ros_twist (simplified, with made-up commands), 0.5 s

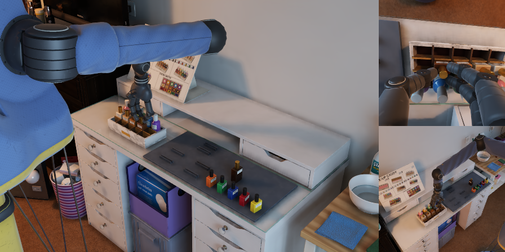R 729 40 115, 1 8 -100, 17 98 8, 16, tips 0 -20 177, 15 19 178, -15 19 178. Base. Camera -639 -1132 1136, 71 48 -51, 55 -83 -1

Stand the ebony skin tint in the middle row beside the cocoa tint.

twist: {linear: {x: -0.009, y: -0.088, z: 0.156}, angular: {x: 0.00, y: 0.00, z: 0.37}}
gripper: {position: 0.016}
thumb: {thumb_x: 0.000, thumb_y: 0.000, thumb_z: 0.000}
index: {index_x: 0.000, index_y: 0.000, index_z: 0.000}
middle: {middle_x: 0.000, middle_y: 0.000, middle_z: 0.000}
cmd_vel: {linear: {x: 0.000, y: 0.000}, angular: {z: 0.000}}
